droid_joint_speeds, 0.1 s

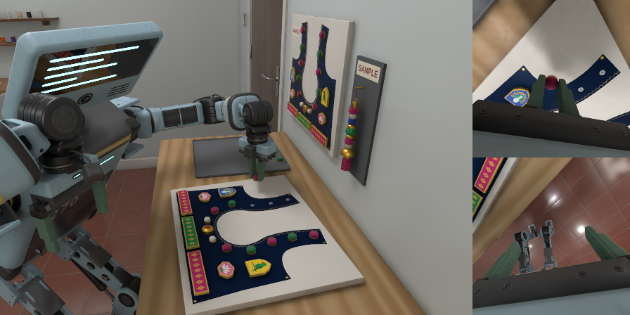R joints 151 52 -76 126 -56 107 -99, 357 -213 218, 0 0 -100, 0 -100 0, 110. L joints 122 55 -74 100 -89 104 -65, 530 318 79, 0 0 -100, 94 -34 0, 22. Torso joints 280. Base. Camera 811 -576 590, -33 84 -43, 93 36 -1

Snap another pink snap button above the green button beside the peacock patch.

[0.01, -0.01, 0.00, -0.01, 0.01, 0.00, 0.01, 0.00, 0.01, -0.44, 0.00, -0.05, -0.02, 0.02, 0.39, 1.00, -0.003, 0.000, 0.000, 0.00]
